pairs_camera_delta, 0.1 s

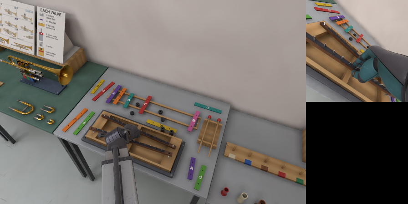R -117 182 1051, -1 64 77, 36 -72 60, 11, tips 14 33 122, 23 58 122, 6 59 123, -8 29 64, -17 31 56. Base. Camera 1000, 1 -65 -76

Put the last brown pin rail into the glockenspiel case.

position x=+1 y=+2 z=+2 rotation rx=-0.1 ry=+0.2 rz=-0.2 grip=-11 thumb thumb_x=+4 thumb_y=+23 thumb_z=-10 index index_x=-1 index_y=-8 index_z=-2 middle middle_x=-1 middle_y=-12 middle_z=-6 ring ring_x=+0 ring_y=+0 ring_z=-1 little little_x=+0 little_y=+0 little_z=+1 | base forward=+0 left=+0 turn_left=+0.0
